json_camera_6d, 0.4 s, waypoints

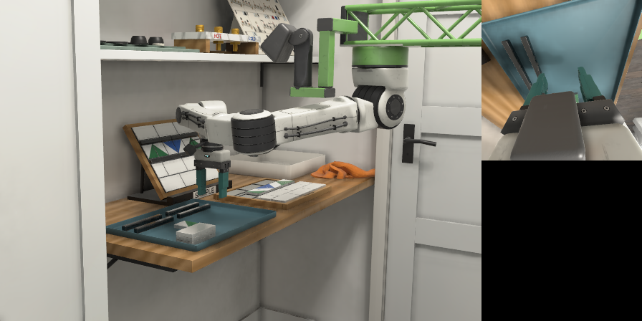R -82 90 1711, -1 99 16, 85 9 -52, 63. Base. Camera 438, 1 -99 -16
{"arm": {"position": [-0.082, 0.090, 1.711], "rotation": [0.524, -0.132, 0.841, 0.852, 0.089, -0.516], "gripper": 0.063}, "base": [0.000, 0.000, 0.000]}

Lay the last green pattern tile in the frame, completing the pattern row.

{"arm": {"position": [-0.143, 0.124, 1.602], "rotation": [0.524, -0.128, 0.842, 0.852, 0.089, -0.516], "gripper": 0.063}, "base": [0.000, 0.000, 0.000]}
